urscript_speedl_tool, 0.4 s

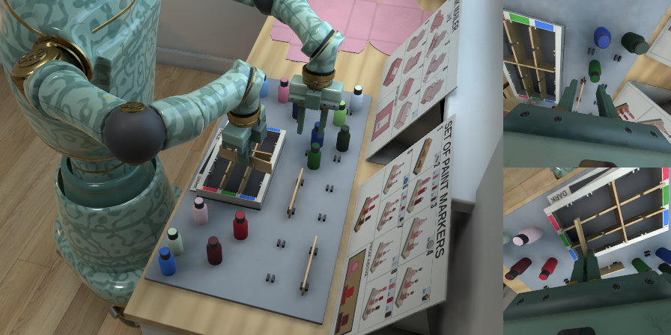R -22 871 830, 1 100 1, 45 -1 89, 3. L 126 861 909, -6 98 -20, 96 1 -27, 36. Base. Camera 983, -1 74 68, 100 1 0

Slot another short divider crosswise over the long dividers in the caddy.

speedl(in_tool([0.052, -0.012, 0.065, 0.01, 0.00, -0.39]), a=5) # right
rq_move(255) # right
speedl(in_tool([-0.195, -0.004, 0.043, 0.00, 0.00, 0.00]), a=5) # left
rq_move(172) # left
set_base([0.000, 0.000, 0.000])
